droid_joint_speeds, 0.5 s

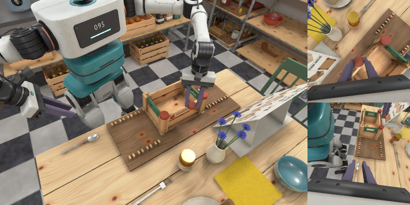R joints 103 116 -95 142 -62 76 -49, 249 -272 241, 15 56 -82, 96 -27 0, 27. L joints 95 34 -99 84 -85 74 -6, 552 147 169, 11 -14 -98, -83 -57 -1, 40. Torso joints 359. Base. Camera 774 -357 801, -43 47 -77, 73 68 1

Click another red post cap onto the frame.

[-0.01, 0.00, -0.02, 0.00, -0.02, -0.02, -0.01, 0.79, 0.11, 0.14, -0.06, 0.90, -0.16, -0.04, 0.77, 0.76, 0.007, 0.000, 0.000, 0.000]
